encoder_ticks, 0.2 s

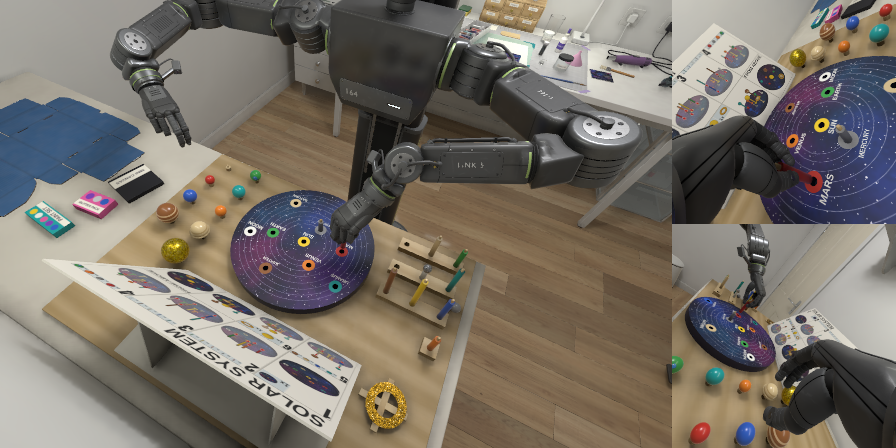R joints 56 89 -57 103 138 -56 -65, 453 -337 1011, 15 29 -95, 43 84 33, 30, tips 13 18 104, 20 60 105, 5 61 105, -8 34 55, -18 33 50. L joints 100 49 -110 126 57 -50 56, 464 88 939, 1 -1 -100, -82 57 -1, 5, tips 13 -31 104, 18 -48 104, 3 -48 105, -8 -33 56, -18 -33 50. Torso joints 698. Base. Camera 847 221 1488, -57 -23 -79, -45 89 6
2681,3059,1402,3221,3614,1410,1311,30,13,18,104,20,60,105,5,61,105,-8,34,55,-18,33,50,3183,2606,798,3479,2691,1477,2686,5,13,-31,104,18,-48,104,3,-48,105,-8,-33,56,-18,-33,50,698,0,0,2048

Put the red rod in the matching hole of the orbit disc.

2681,3059,1402,3221,3615,1410,1310,30,13,17,105,21,61,106,6,61,105,-8,34,56,-18,32,51,3175,2599,799,3478,2670,1473,2704,0,12,-37,102,17,-46,103,3,-44,104,-8,-33,56,-18,-33,50,698,0,0,2048
